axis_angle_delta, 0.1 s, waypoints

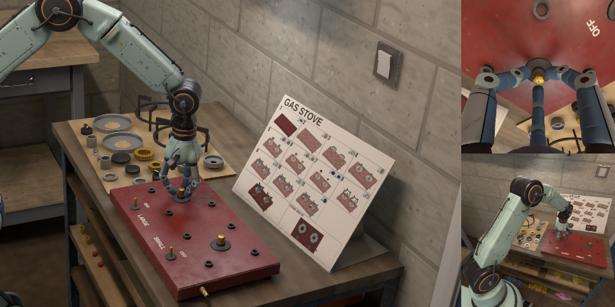R 474 -250 79, 0 0 -100, -32 95 0, 25, tips 0 -21 147, 18 10 147, -18 10 146. Base. Camera -149 -1677 988, 42 79 -46, 90 -44 7

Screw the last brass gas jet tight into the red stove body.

position: -0.1 0.0 0.0; rotation: -0.09 -0.11 -0.99 0.3; gripper: 1.8; thumb: 0.0 0.5 0.0; index: -0.5 -0.3 0.0; middle: 0.4 -0.2 0.0
base: 0.0 0.0 0.0
